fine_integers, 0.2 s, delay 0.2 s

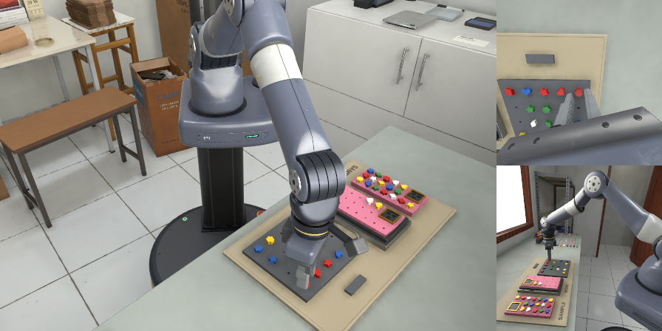R 634 144 865, 0 0 -100, 84 -54 0, 22. Base. Camera 1116 5 1470, -80 6 -59, 8 100 -1
63396,14446,86492,27537,15093,34,2170,0,0,0

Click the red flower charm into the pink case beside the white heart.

63271,14616,85858,27503,15132,34,2170,3,1,2
